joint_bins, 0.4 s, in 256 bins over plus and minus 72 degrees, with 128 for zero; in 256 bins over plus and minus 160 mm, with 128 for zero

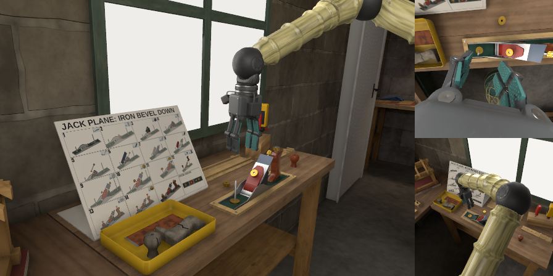R joints 126 30 40 92 -57 -62 -89, 816 -198 184, 1 0 -100, -77 -64 -1, 55. Torso joints 681. Base. Camera 773 658 426, 17 -95 -26, -98 -18 3

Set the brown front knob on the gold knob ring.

138 146 119 142 120 128 123 126 128 128 128 128
